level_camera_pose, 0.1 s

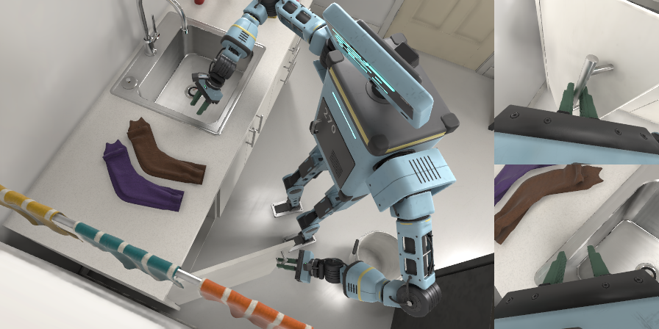R -112 1201 815, -50 80 -33, -54 1 84, 41. L 235 1410 250, -86 46 20, 23 0 97, 12. Base. Camera 2173, 7 90 43, 100 -7 0
R472800454450580467446501584041 L559853312414546520523500597012 B500500500

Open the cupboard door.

L558853311414547519522500598009
